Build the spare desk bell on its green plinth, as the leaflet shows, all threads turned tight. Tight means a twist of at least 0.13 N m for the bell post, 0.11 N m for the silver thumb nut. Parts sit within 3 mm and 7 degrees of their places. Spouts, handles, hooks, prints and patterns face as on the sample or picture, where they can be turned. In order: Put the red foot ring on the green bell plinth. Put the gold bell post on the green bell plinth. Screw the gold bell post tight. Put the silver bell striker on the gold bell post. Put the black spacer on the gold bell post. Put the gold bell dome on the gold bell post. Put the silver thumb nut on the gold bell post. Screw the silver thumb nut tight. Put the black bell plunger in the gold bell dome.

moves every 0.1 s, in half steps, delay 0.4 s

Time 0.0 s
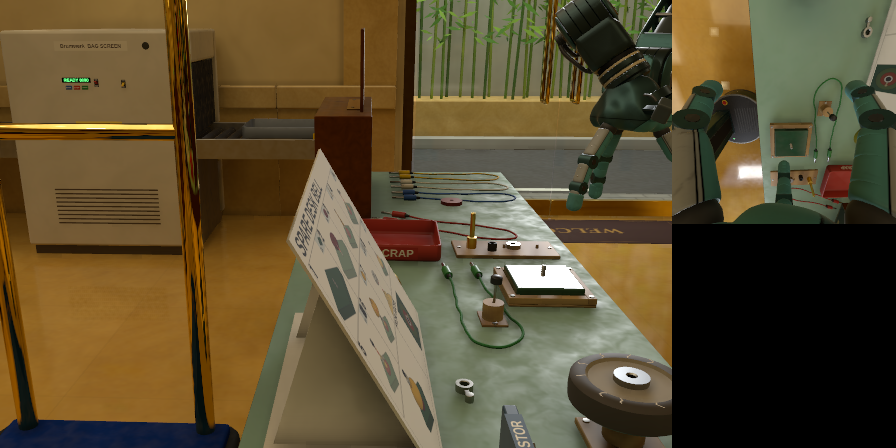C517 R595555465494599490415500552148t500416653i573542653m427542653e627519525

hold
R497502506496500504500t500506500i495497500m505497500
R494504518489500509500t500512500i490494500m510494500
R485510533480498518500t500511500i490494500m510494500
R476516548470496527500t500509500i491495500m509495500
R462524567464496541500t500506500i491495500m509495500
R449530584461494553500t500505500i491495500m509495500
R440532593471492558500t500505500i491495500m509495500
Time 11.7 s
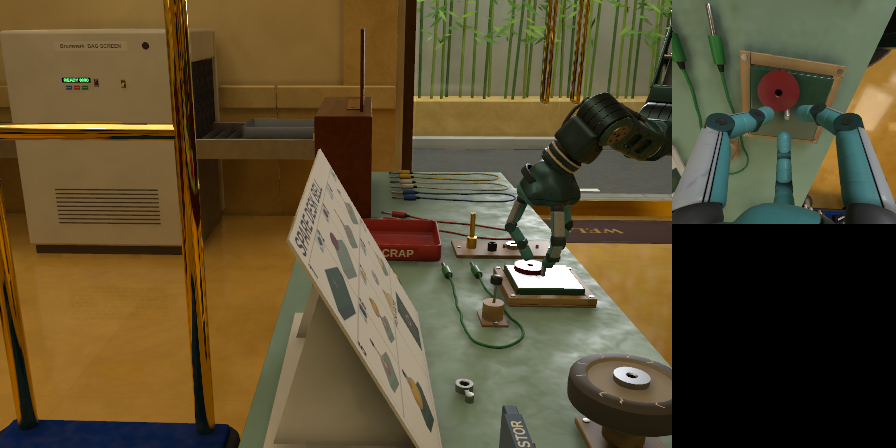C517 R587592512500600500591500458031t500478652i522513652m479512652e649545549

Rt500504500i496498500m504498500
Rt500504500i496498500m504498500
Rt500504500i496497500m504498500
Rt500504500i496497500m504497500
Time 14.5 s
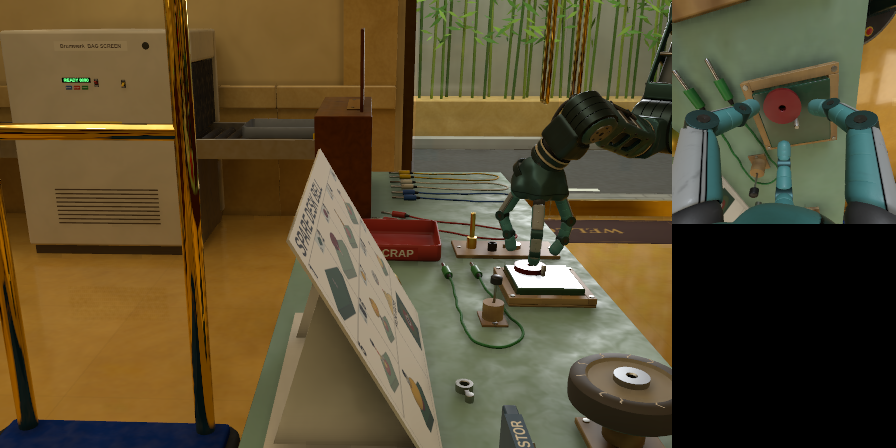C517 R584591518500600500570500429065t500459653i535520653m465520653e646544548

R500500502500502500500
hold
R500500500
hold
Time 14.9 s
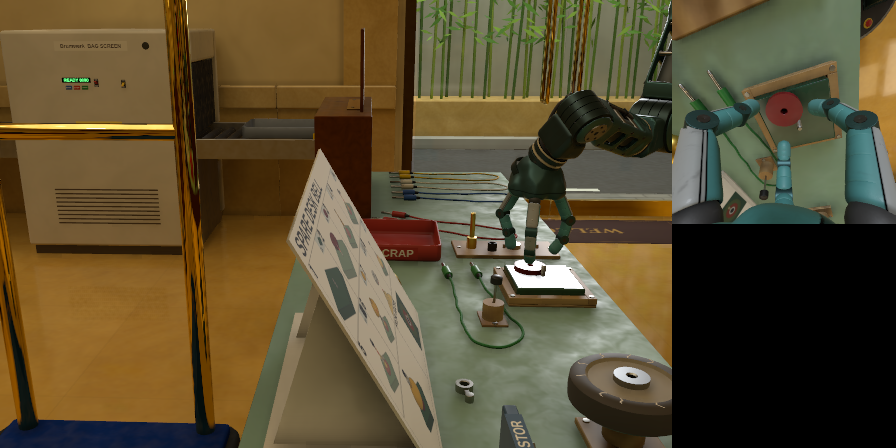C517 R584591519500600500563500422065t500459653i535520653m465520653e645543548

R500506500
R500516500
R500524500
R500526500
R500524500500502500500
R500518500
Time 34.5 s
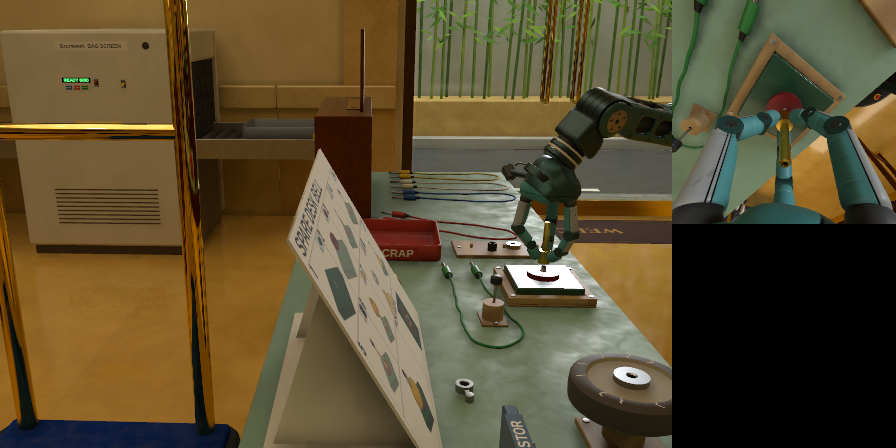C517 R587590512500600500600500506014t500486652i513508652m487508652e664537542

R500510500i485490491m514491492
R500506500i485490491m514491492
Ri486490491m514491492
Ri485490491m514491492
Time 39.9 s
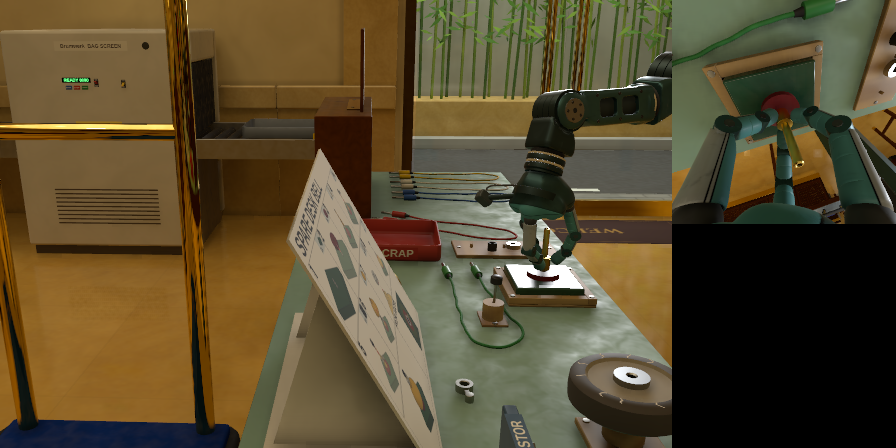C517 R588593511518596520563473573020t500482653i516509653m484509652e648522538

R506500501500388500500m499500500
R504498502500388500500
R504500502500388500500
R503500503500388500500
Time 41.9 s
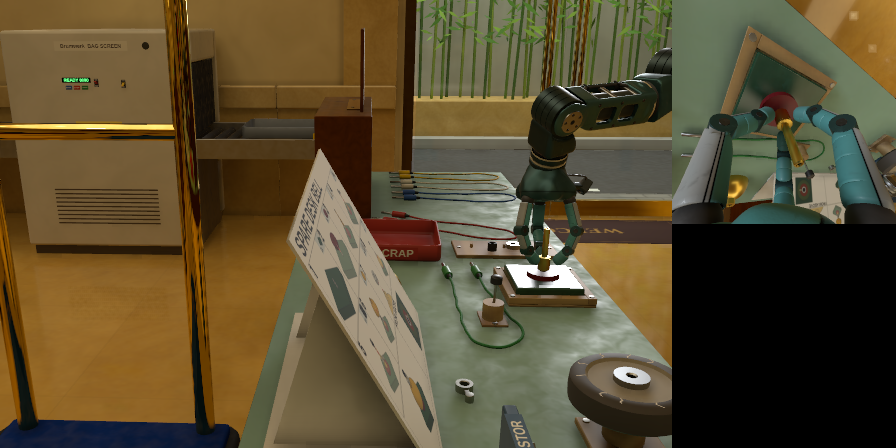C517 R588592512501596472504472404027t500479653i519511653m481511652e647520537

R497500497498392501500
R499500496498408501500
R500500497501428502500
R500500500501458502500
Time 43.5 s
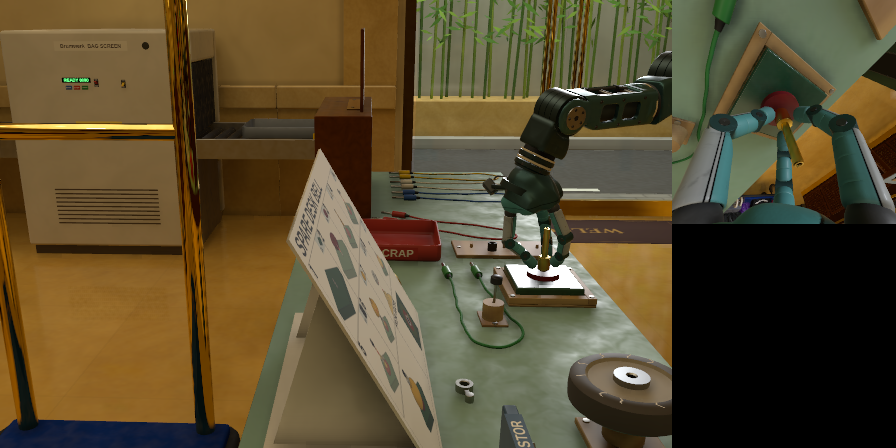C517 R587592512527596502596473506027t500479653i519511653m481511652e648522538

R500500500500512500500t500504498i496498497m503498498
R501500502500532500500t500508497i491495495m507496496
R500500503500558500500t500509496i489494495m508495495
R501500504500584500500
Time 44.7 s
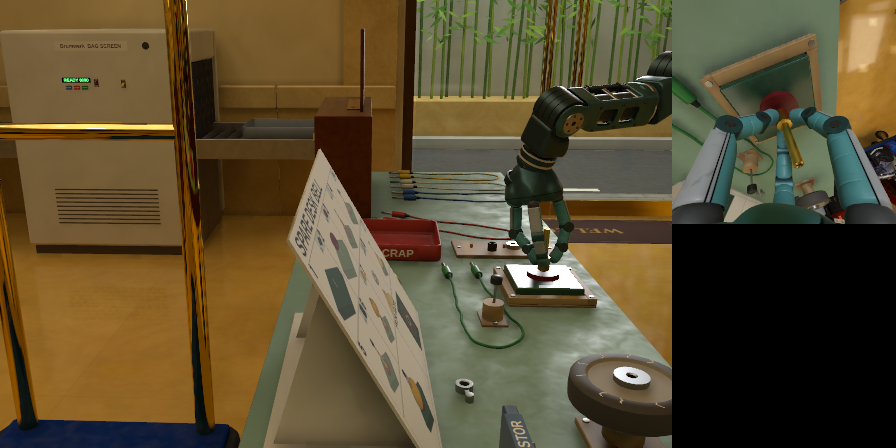C517 R587593512515596476553472420015t500484652i514508653m486508652e648521538

R505500496499612498500
R506500495499612498500
R505500496499610498500
R503500495500610500500
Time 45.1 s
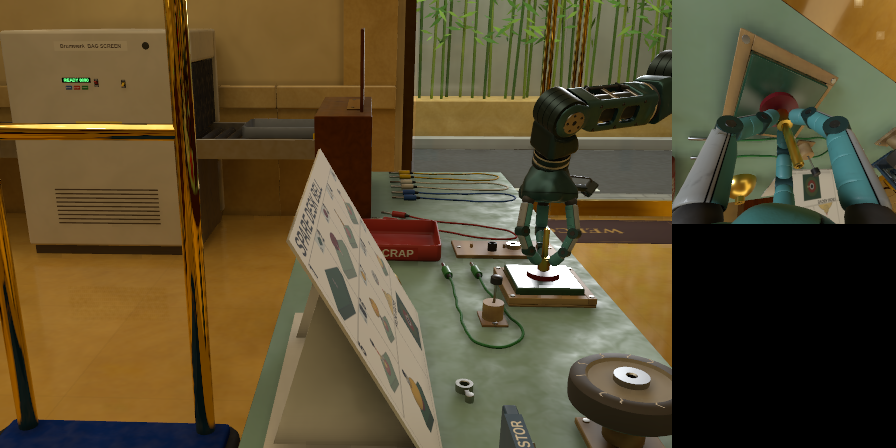C517 R588593512492596473477472407015t500485652i514508653m486508652e648521537

R501498494500612500500
R501500494499612498500
R499500496499612498500
R499498496500612500500
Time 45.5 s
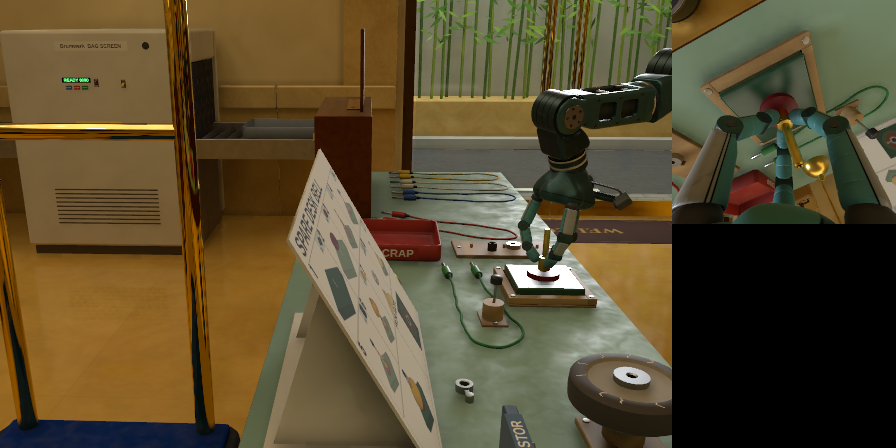C517 R588593512475596487415472455015t500485652i514508653m486508652e647520537

R496498495498612501500
R496500495498612501500
R496500498498612501500
R496500498500610500500
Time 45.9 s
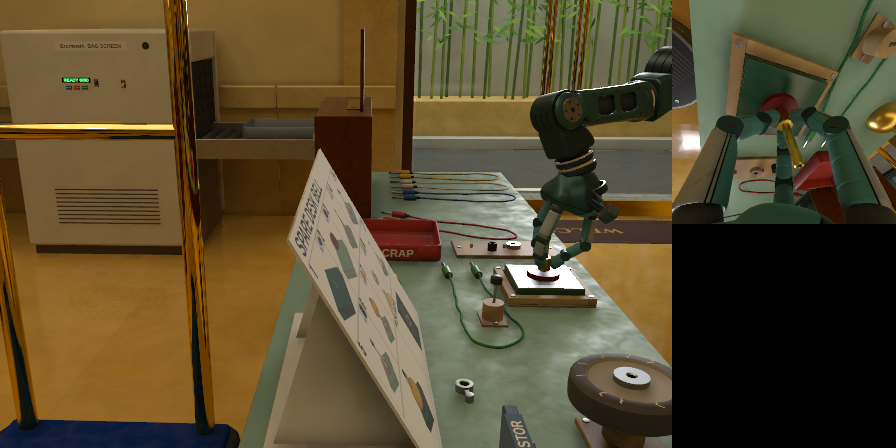C517 R588593511476596512413473542015t500485652i514508653m486508652e647520537

R494500499500610500500
R494500499501612502500
R496500501501610502500
R497500503500594500500
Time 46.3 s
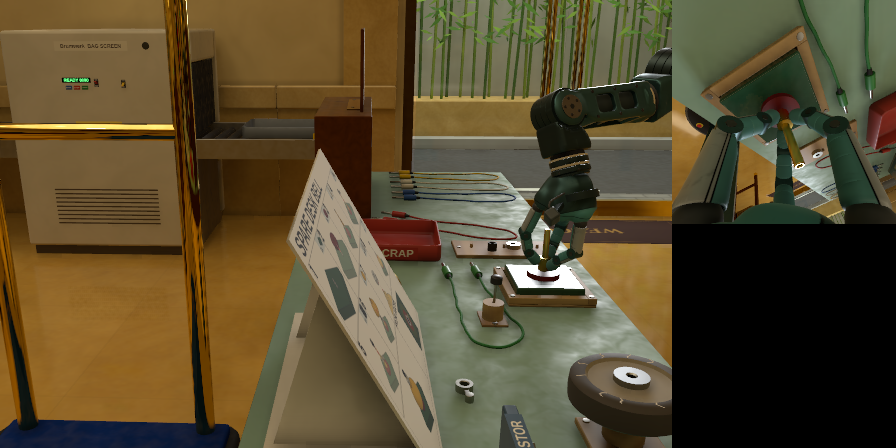C517 R588593511490596525463473589015t500485652i514508653m486508652e647520538

R498500501498572501500
R498500501501540502500t500508497i488493494m511494495
Rt500506498i490494495m509495496
hold
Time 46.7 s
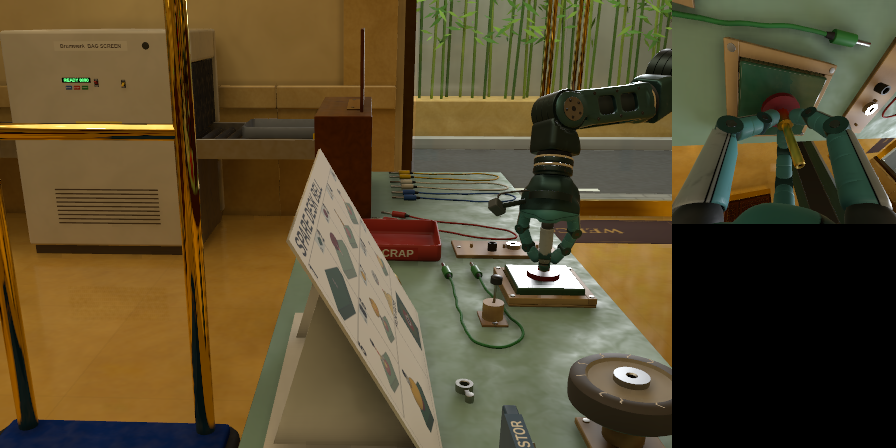C517 R588593511514596524548472583015t500485652i514508653m486508652e647521538

R500500500500500500500
Rt500505498i492496496m507496497
Rt500502499i497498499m502499499
R500500500500498500500t500499500i501500500m499500500
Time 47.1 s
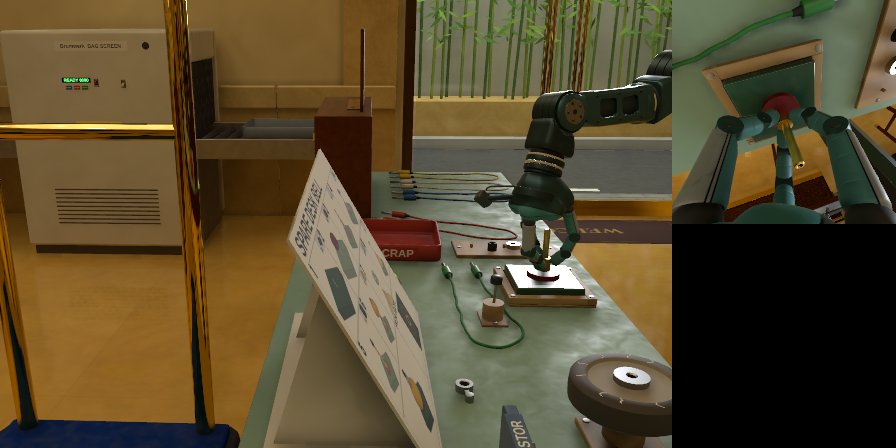C517 R587593511519596520567472569015t500485653i514508653m486508652e648521538

R502500499500496500500t500499500i501501500
R502500499500490500500t500498500i501501500m499501500
R502500499500468500500t500497500i502501500m498501500
R502500499500442500500t500495500i504502500m496502500
R504500499500416500500i503502499
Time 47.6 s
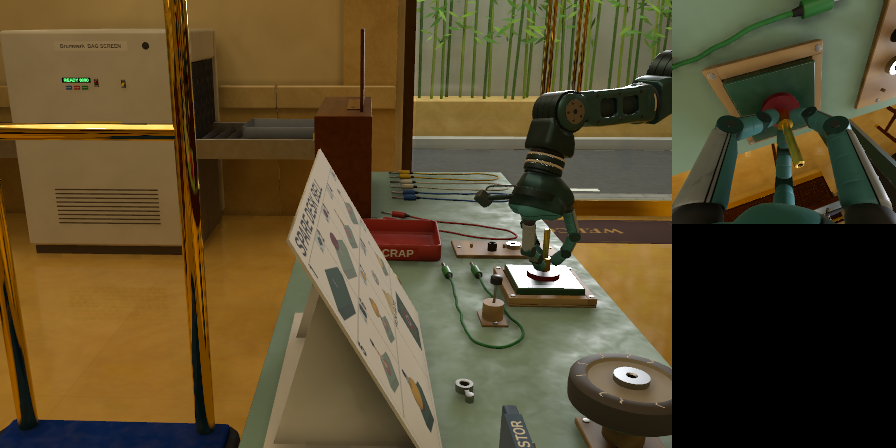C517 R587593511519596520567473569018t500483653i515509653m485509653e648521538

R506500498500398500500m498501500
R504500499500390500500
R504500502500388500500
R504500502500388500500
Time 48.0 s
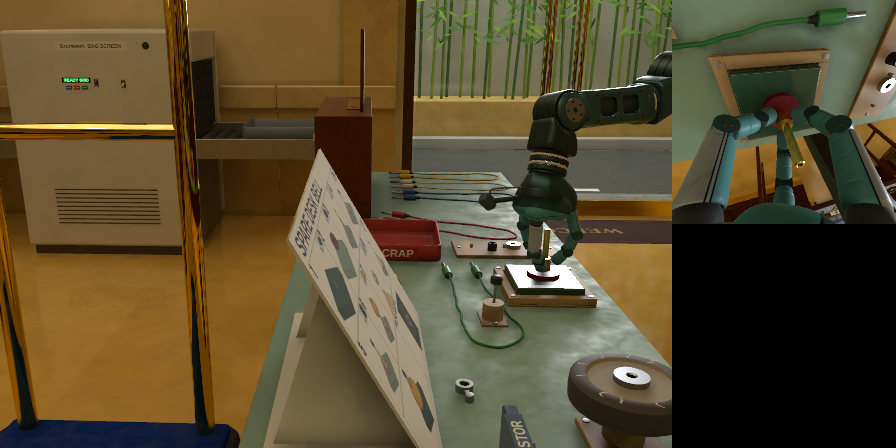C517 R588593511514596524549472583023t500480653i517510653m483510653e648522538

R504500502500388500500
R503500503502388499500
R503500503502388499500
R501498504500390500500
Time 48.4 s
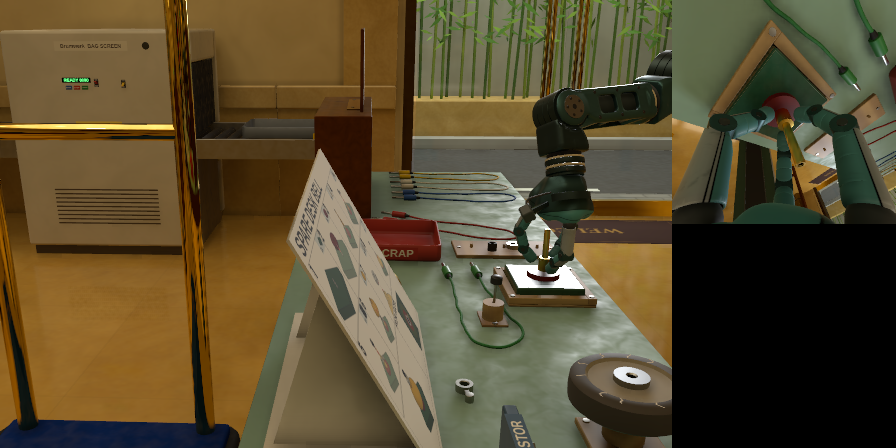C517 R588593511490596526466472590028t500478653i519511652m481511653e648521538

R501500504500390500500
R501500504502388499500
R500500503502388499500
R498500504500388500500
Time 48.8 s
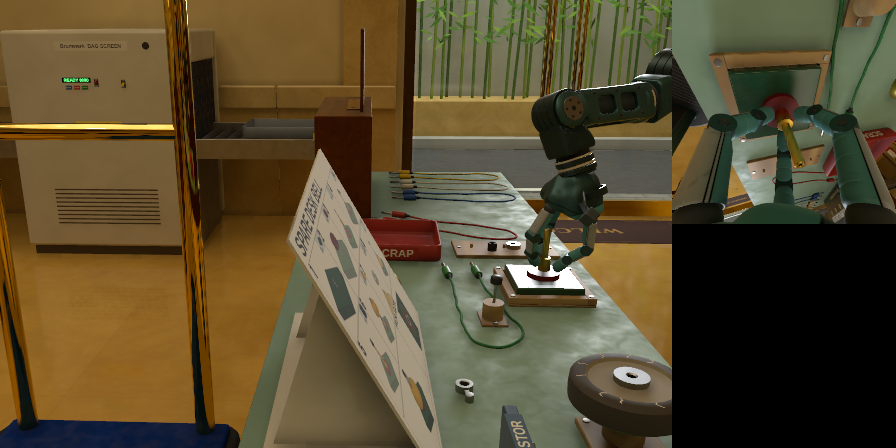C517 R588593511474596510410472535028t500478653i519511652m481511653e647521538

R497500503500388500500
R497500503502388499500
R497500500502388499500
R497500500500388500500
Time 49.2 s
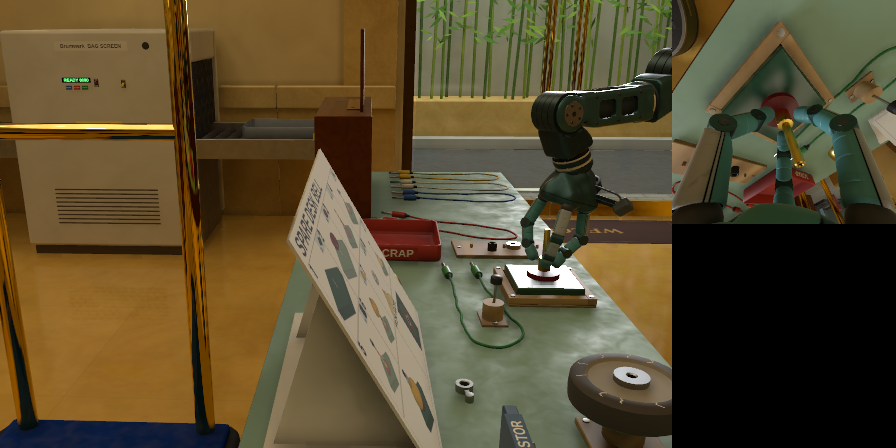C517 R588593512475596488414472457028t500478653i519511652m481511653e647520538

R497500500500388500500
R497500500500388500500
R496498498500388500500
R495500497500388500500
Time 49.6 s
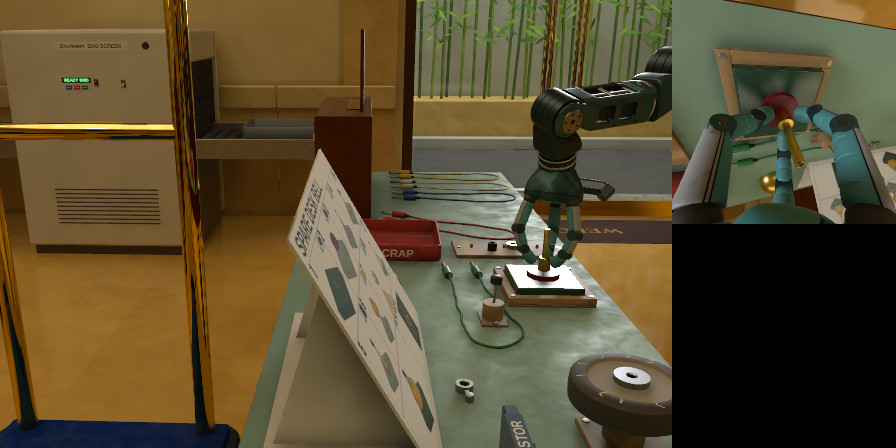C517 R588593512493596473474472407028t500478653i519511652m481511653e647520537

R496500495500388503500
R499500496498388501500
R500500497500392500500
R497500497500406500500
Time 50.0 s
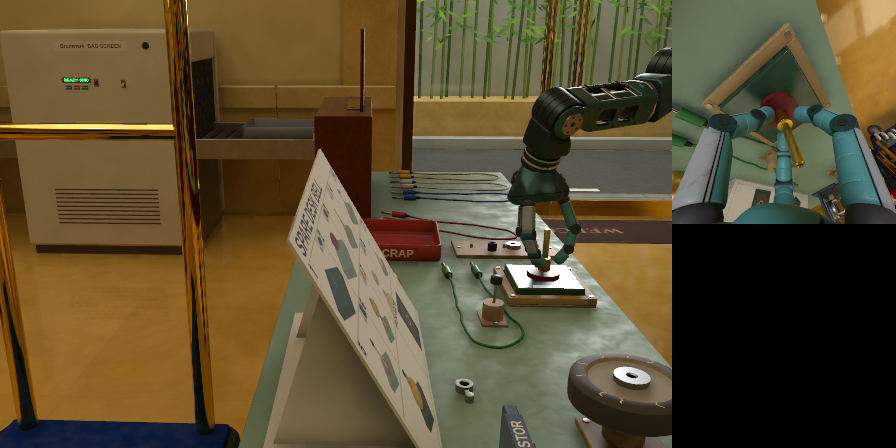C517 R588593512516596477551472419028t500478653i519511652m481511653e647520537

R499500498500428503500
R500500500498460501500
R500500500500486500500
R500500500
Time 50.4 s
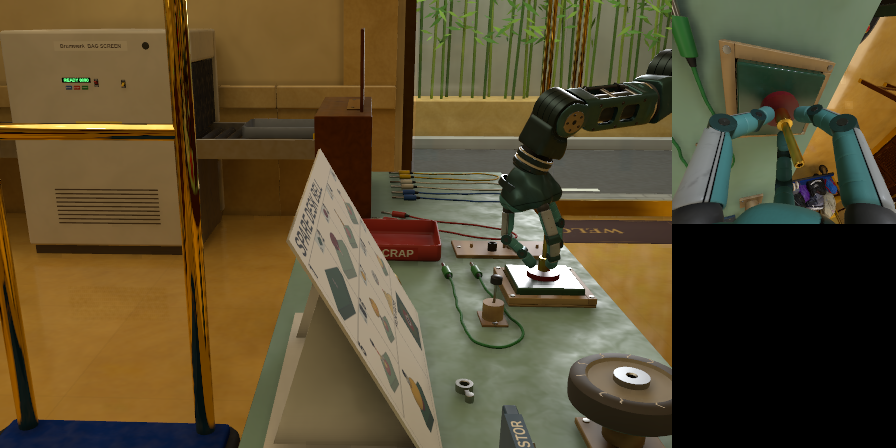C517 R587593512527596492592472473028t500478653i519511652m481511653e647521538

hold
hold
hold
Rt500506500i496497500m505497500
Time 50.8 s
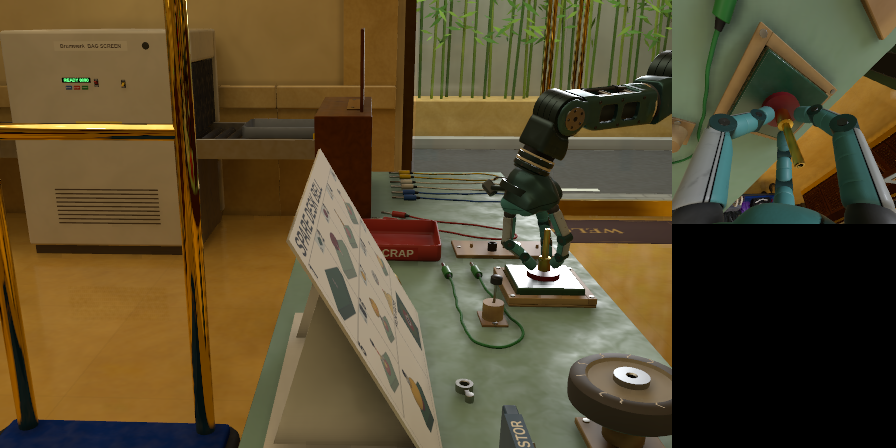C517 R587593511527596502596472506028t500478653i519511652m481511653e648521538

hold
R500498500500502500500t500506500i496497500m505497500
R500500500500504500500t500506500i495497500m505497500
R500500500500506500500t500501499i498499500m501499499
R501500502500512500500t500505497i495497497m506497496
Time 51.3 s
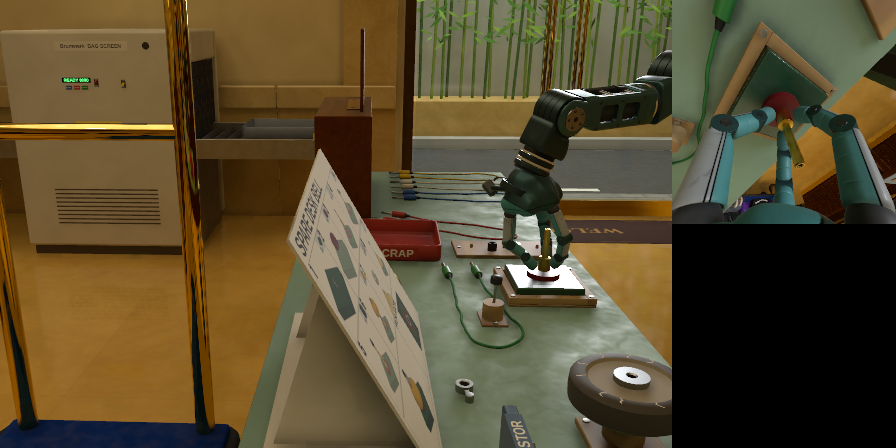C517 R587593511527596502596473506023t500481653i518510653m483510653e648521538

R501500502500534500500t500508495i490494494m511494494
R501500504500558500500t500511495i487493493m514492493
R501498504500582500500
R504498505500602500500i488493493
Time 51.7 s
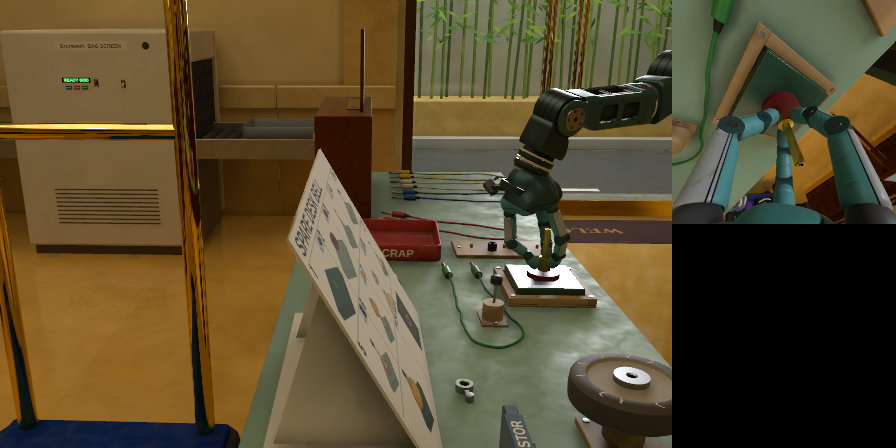C517 R587593511527596500596473501017t500484653i515509653m485508653e648521538

R504498505500610500500
R505498503500612500500m512493493
R507498502500612497500
R507498502500612497500
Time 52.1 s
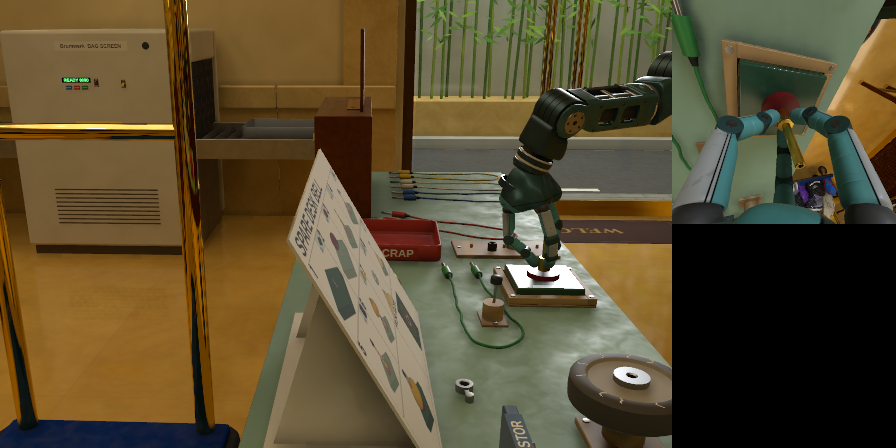C517 R587593512523596485581473448015t500485652i514508652m487508653e648522538

R507498499500610500500
R507498499500610500500
R506498498499612498500
R505498496499612498500
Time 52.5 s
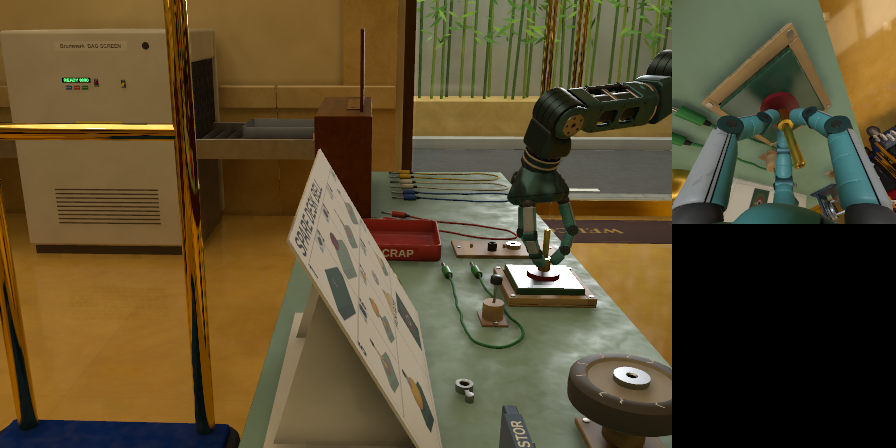C517 R588593512507596473525472407015t500485652i514508652m486508653e648521538

R505498496500612500500
R503498495500610500500
R502498493499610498500
R501498494499612498500
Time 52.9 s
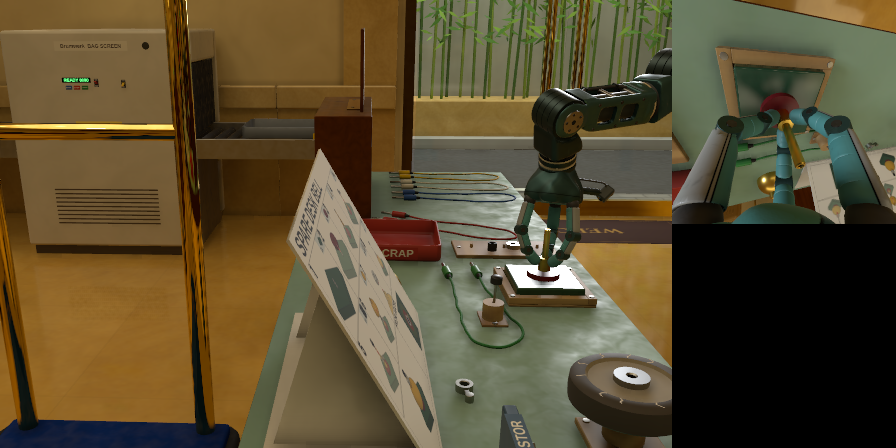C517 R588593512483596478440472425015t500485652i514508652m486508653e647520537

R501498494500612500500
R499498496498612501500
R496498495498612501500
R496498495498612501500
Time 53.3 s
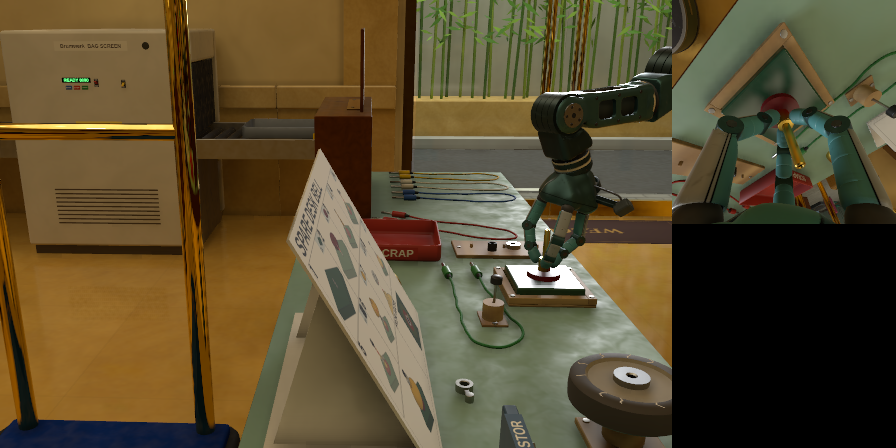C517 R588593512473596495405473483015t500485652i514508652m486508653e647520537

R495498497500612500500
R494498499500612500500
R494498499500612500500
R496498501500612503500
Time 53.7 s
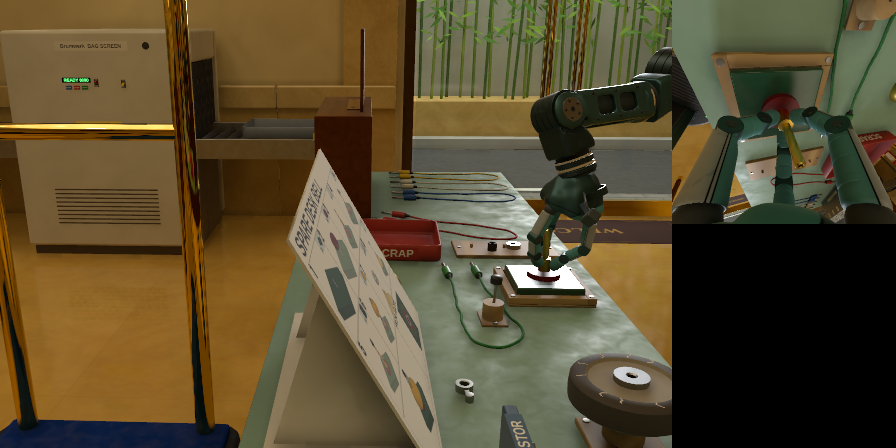C517 R588593511480596519430472566015t500485652i515508652m486508652e647520538

R494498502500610503500
R497498503500608500500
R497498503500594500500
R497498503500572500500
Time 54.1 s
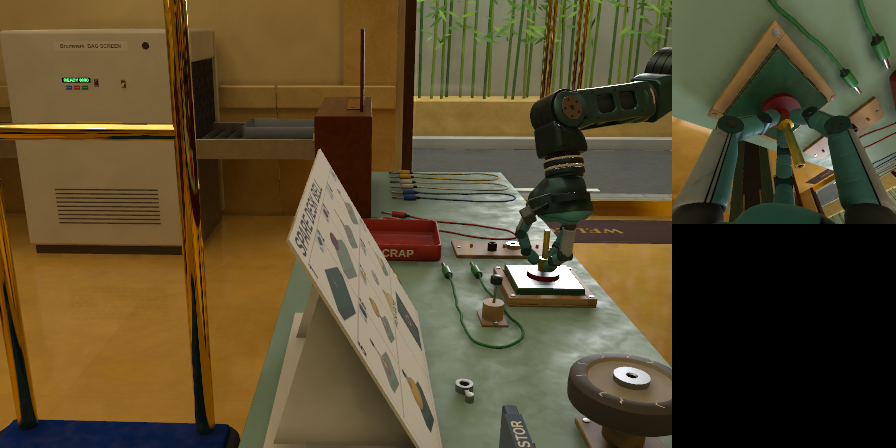C517 R588593511501596528503472596015t500485652i515508652m486508652e647521538

R498498501501540502500
hold
hold
hold
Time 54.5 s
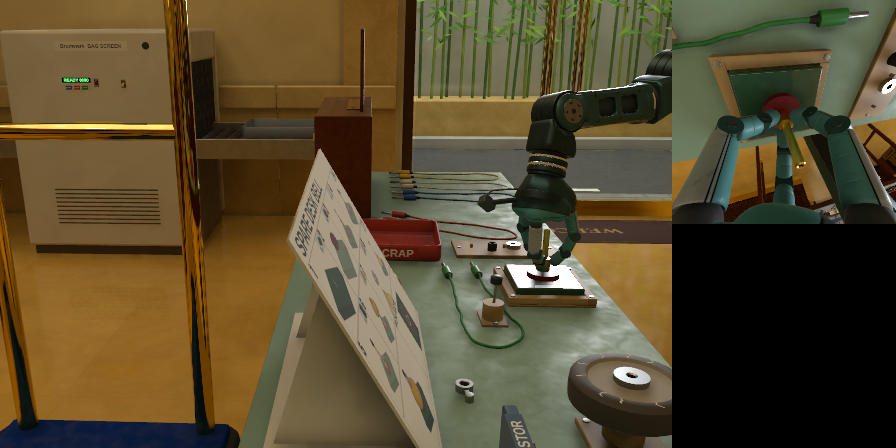C517 R587593511517596521559472576015t500485652i515508652m486508652e647521538

hold
hold
R501496502
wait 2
Rt500507497i490495495m510495495
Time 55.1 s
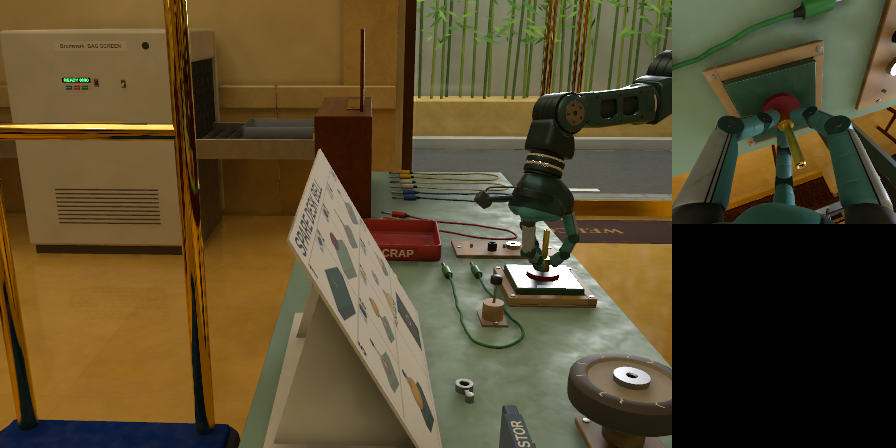C517 R587593511519596520567473569015t500486652i515508652m487508652e648521538

R501496502500498500500t500502499i497498498m503498498
R501496502500496500500t500499500i501500500m499500500
R501498502500490500500t500499500m499501500
R502498499500470500500t500499500i501501500m499501500
R503498497500444500500t500498500i502501500m498501500
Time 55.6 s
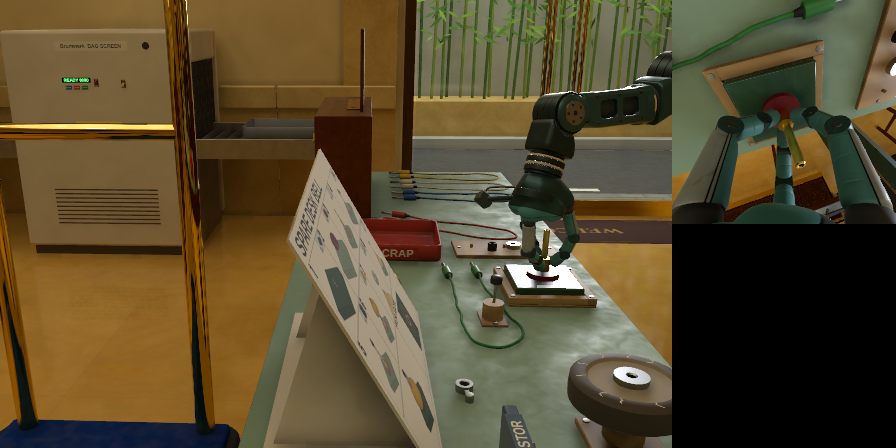C517 R587593511519596520567473569015t500485653i515509652m486508652e648522538

R506500498502416499500t500495500i504502500m496502500
R507502499502398499500i503502500
R504500499499390498500i501501500
R504500499499388498500
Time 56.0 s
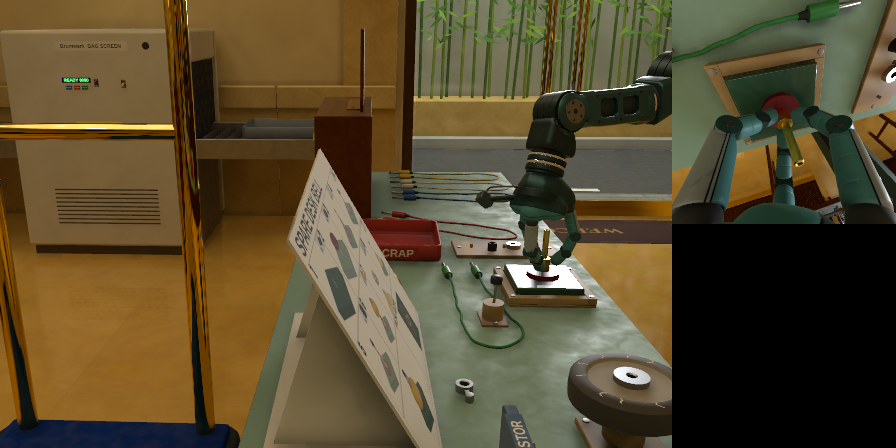C517 R587593511515596523555473579020t500483653i516509653m484509653e648522538

R504500502500388500500
R505500503500388500500
R504500505500388500500
R501500504500388500500
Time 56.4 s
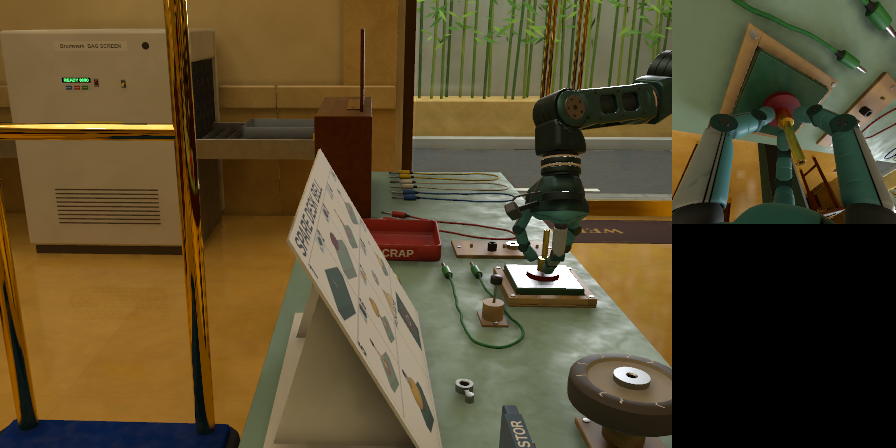C517 R588593511499596528495472596027t500478653i519511653m481511653e648521538

R501500504502388499500
R500498503502388499500
R500500503499388498500
R501500504500388500500
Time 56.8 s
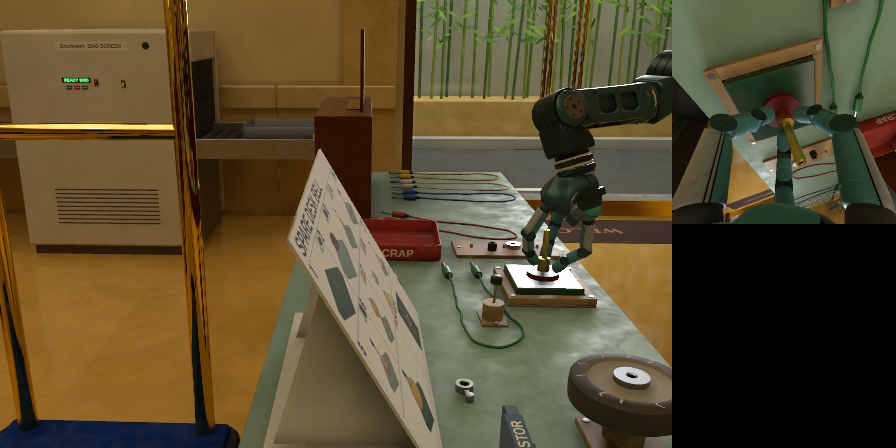C517 R588593511478596518426472561028t500478653i519511652m481511653e648521538

R498500504500388500500
R498500501502388499500
R497500503502388499500
R497500500500388500500
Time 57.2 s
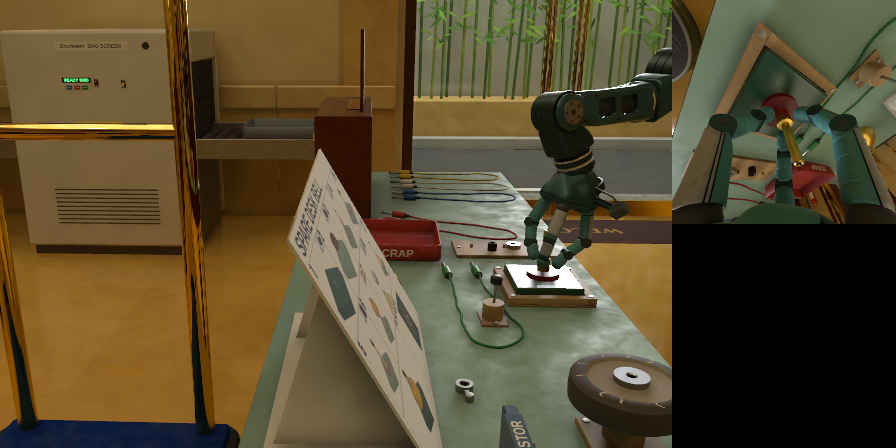C517 R588593512472596495405472485028t500478653i519511652m481511653e647520538

R496500501500388500500
R497500500501388502500
R496498498501388502500
R497500497500388500500
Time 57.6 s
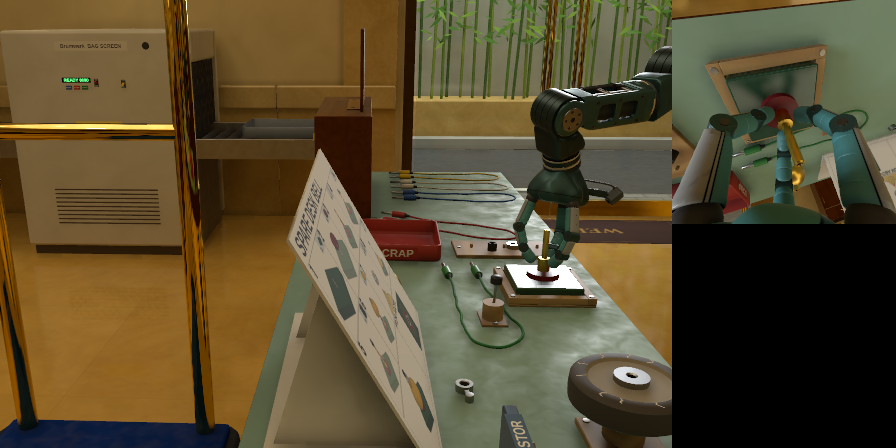C517 R588593512488596475456472415028t500478653i519511652m481511653e647520537

R497500497500388500500
R497500497500388500500
R497500497500390500500
R497500497500392500500
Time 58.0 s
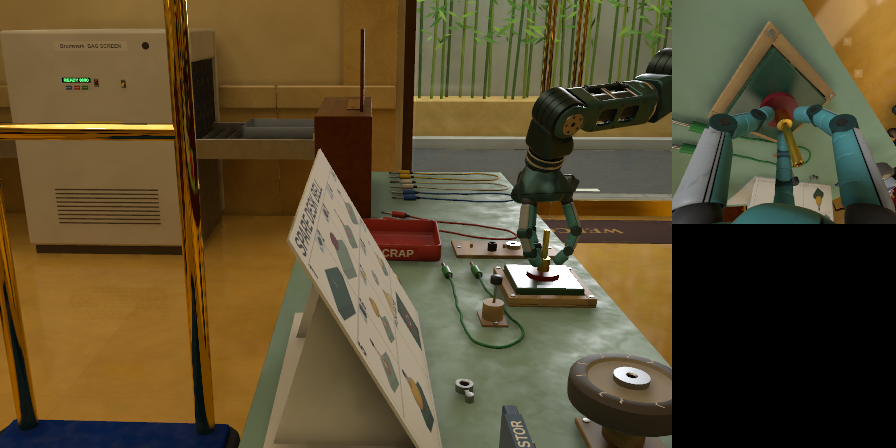C517 R587593512510596474534472410028t500478653i519511652m481511653e647520537

R499500496498406501500
R500500497498428501500
R500500500500460500500
hold
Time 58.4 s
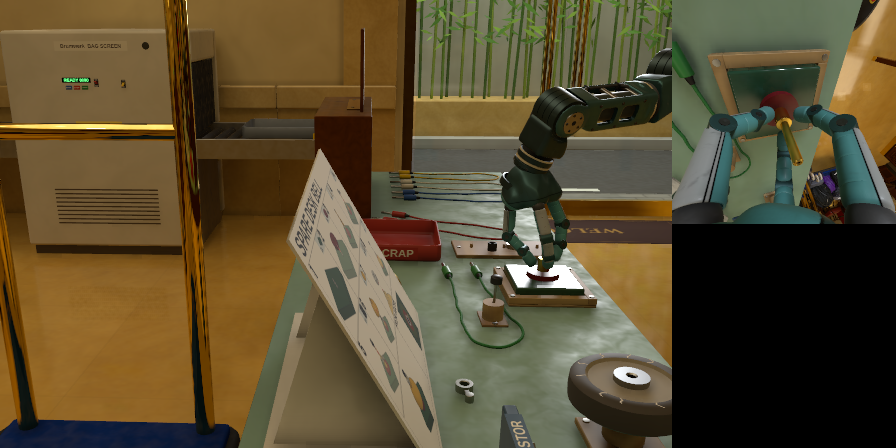C517 R587593512525596488585472456028t500478653i519511652m481511653e647521537

hold
hold
hold
hold
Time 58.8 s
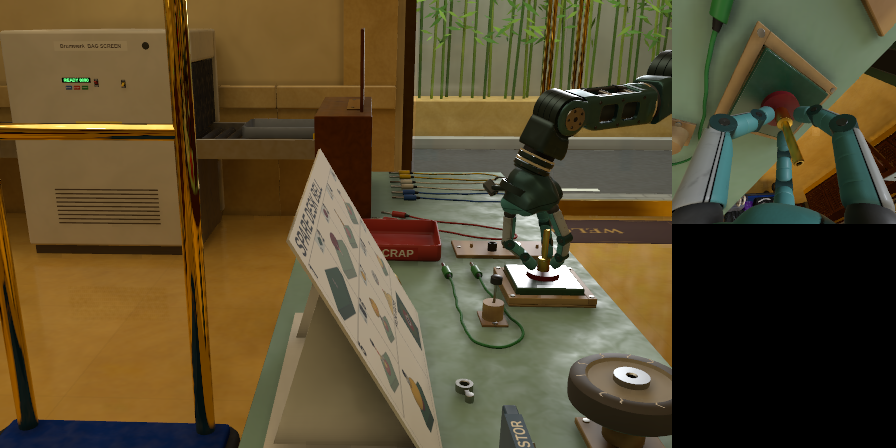C517 R587593511528596502596472506028t500478653i519511652m481511653e647521538

R503502500
hold
R500502500
hold
hold
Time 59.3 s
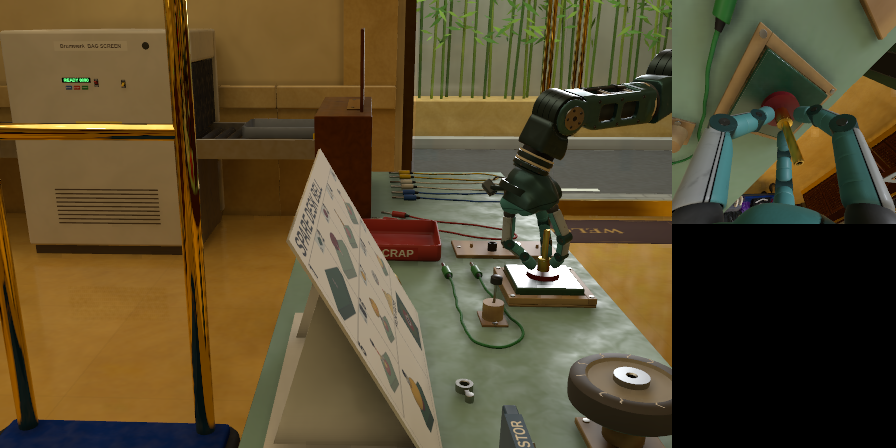C517 R587593511528596502596472506028t500478653i519511652m481511653e647521538

Rt500504500i498499500m503498500
Rt500506500i496497500m505497500
R500500500500502500500t500506500m505497500
R500500500500504500500t500506499i495497500m505497499
R500500500500506500500t500501499i495497500m505497499
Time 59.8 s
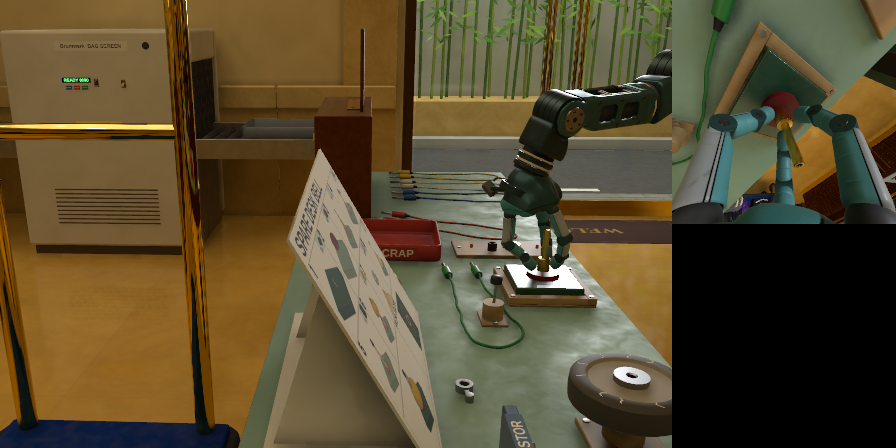C517 R587593512528596502596472506028t500478653i519511652m481511653e648521538

R501500502500512500500t500504498i497498498m504498498
R501500502500532500500t500508496i492496495m508495495
R503500503500556500500t500512495i488493493m512493493
R503498503500584500500i488493493m513493493
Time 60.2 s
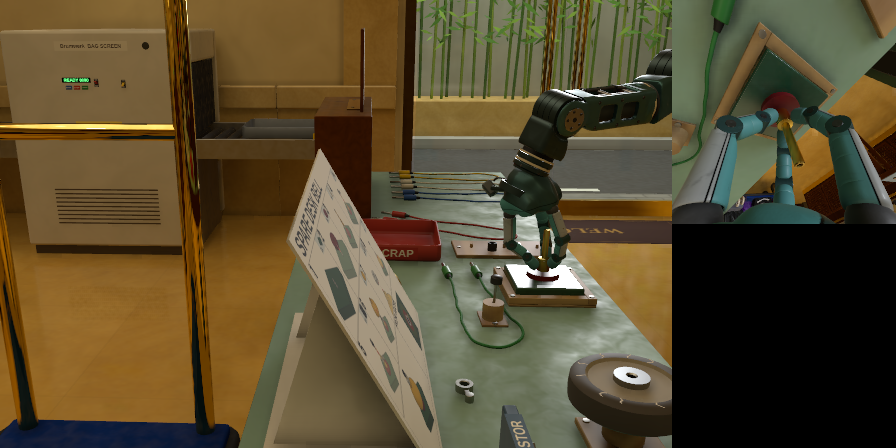C517 R587593511528596501596472504018t500483653i516509653m485509653e647521538

R504498505500602500500
R504498505500610500500
R505498503502612499500
R507498502502612499500
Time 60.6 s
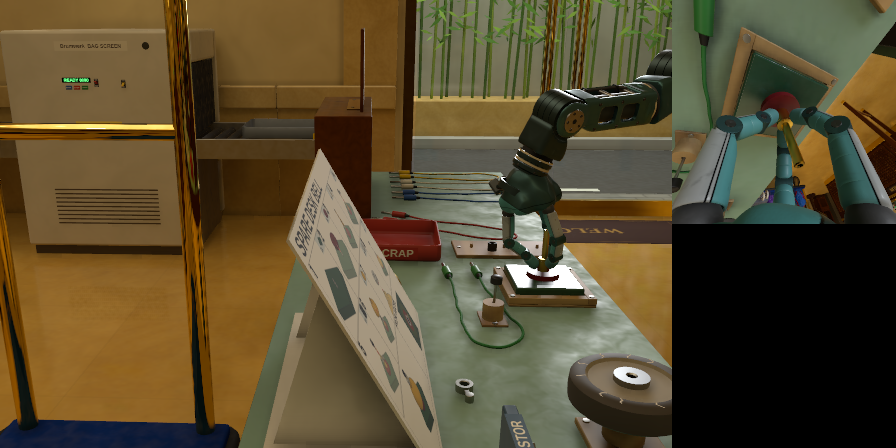C517 R587593512527596492593472474015t500484653i514508652m487508652e648521538

R507498502500610500500
R507498499500610500500
R507498499499612498500
R506498498499612498500
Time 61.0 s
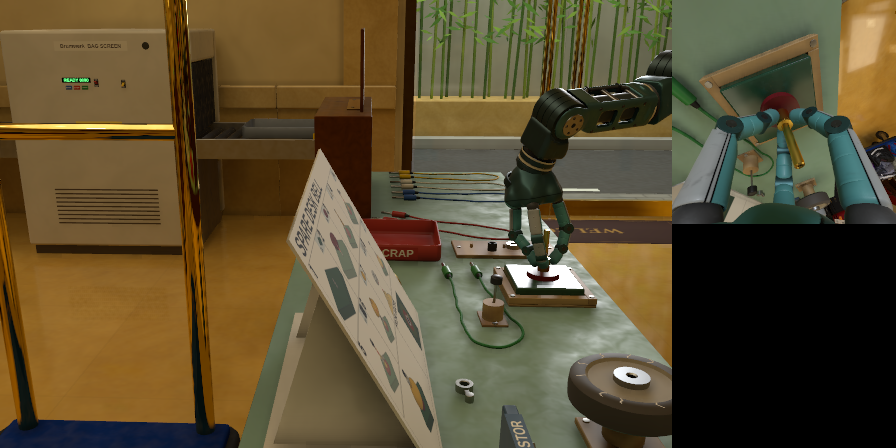C517 R587593512513596475544472415015t500485653i514508652m486508652e647521537

R506498498499612498500
R505498496500612500500
R503498495500610500500
R503498495499610498500
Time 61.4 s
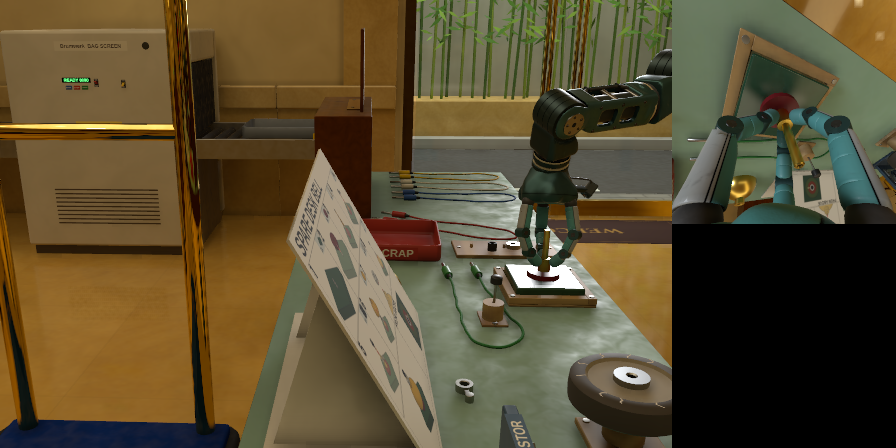C517 R588593512493596473476472407015t500485653i514508652m486508652e647521537

R501498494499612498500
R501498494500612500500
R499498496498612501500
R496498495498612501500
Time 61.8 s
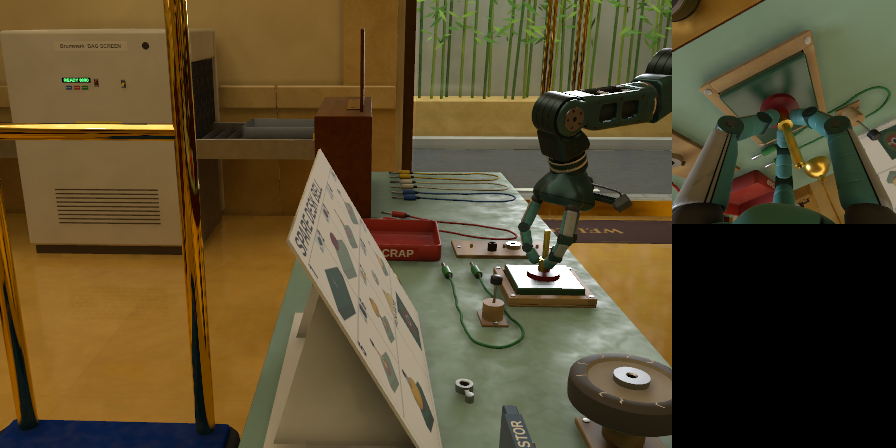C517 R588593512475596488415472455015t500485653i514508652m486508653e647520537

R496498495498612501500
R495498497500612500500
R496498498500610500500
R494498499498610501500
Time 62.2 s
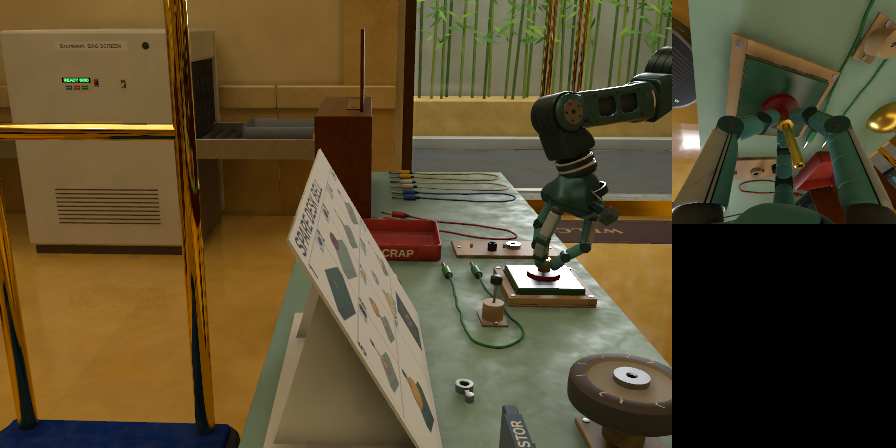C517 R588593511475596512413472542015t500485653i514508652m486508653e647520537

R494500499500612503500
R494498502501612502500
R494498502500608500500
R497500503500592500500
